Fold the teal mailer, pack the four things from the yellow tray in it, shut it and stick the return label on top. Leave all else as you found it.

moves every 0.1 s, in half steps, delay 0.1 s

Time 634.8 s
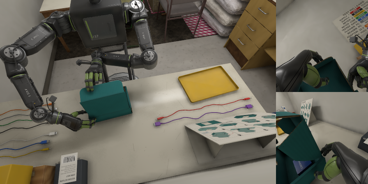C558 R424667322547570553575500434057t515511624i524583626m507583625r490540566l479539560e348603371 L434632344506549413488587548052t515485625i522417624m505417623r490459565l478460559e505634391

L500454506531500507500m501503502l501501501e488482490
L499462502531500509500e484484491
L502470499533500509500e488476490
L503474497533500509500m501501500e488472490
L504474495531500507500
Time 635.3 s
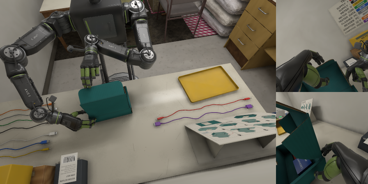C558 R423667322547570553575500434058t515511624i524583626m507583625r490540566l479539560e348603371 L434623344502574433483567573049t515485625i523421625m506420625r490459566l479461560e501628388

L504476495531500507500
L504476493531500509500e488474492
L505474489531500509500e496458491
L508474479533500509500e500452492
L511476470533500509500e502454494
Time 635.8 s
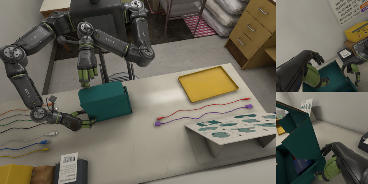C558 R423667322547570553575500434058t515511624i524583626m507583625r490540566l479539560e348603371 L435617342496591458479540589049t515485625i523421625m506421625r490459566l479461560e499619386

L513482462531500507500e507452496
L515488454531500507500e505454497
L518496445531500509500e505454497
Re502500499 L517500438528500510500e502452501
L514502458517500507500e498468499
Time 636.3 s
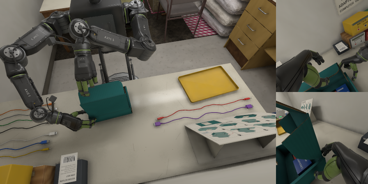C558 R423667322547570553575500433058t515511624i524583626m507583625r490540566l479539560e348603371 L438615330489599488477509597049t515485625i523421625m506421625r490459566l479461560e499606385

L506498485
L504500501500500500500
hold
L501500502
R501498504500498500500 L502516494502498501500e500502500
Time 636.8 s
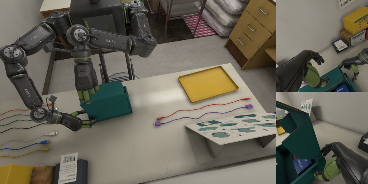C558 R423667322547570553575500433058t515511624i524583626m507583625r490540566l479539560e348603371 L439615326487599494477503597049t515485625i523421625m506421625r490459566l479461560e499604385

R498498506500496500500 L503532490506496502500e506498502
L500532508e512492501
L493526533e518492503
Ri500499499 L488524551e520490504
L489530555e521494506
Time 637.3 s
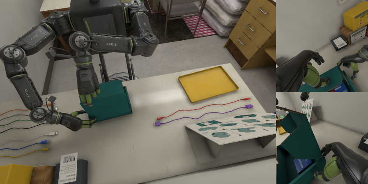C558 R423667323546570554576500435058t515511624i524584626m507583625r490540566l479539560e348603371 L437623329486599496475501597049t515485625i523421625m506421625r490459566l479461560e504603386

Ri500499500 L490536549e517500505
L492544543t500502500e513502504
L493544533e510510501
L495552526e506524500
L495556524492500498500
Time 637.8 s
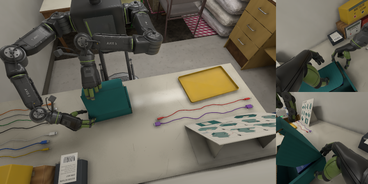C558 R423666323546570554576500435058t515511624i524584625m507583625r490540566l479539560e348603371 L434634340486599496475501597049t515485624i523421625m506421625r490459566l479461560e508604387

L497560526483500495500
L495550524477500493500
L497542518475498493500
L499534512477498493500t499496499
L500524506483500495500t499494499
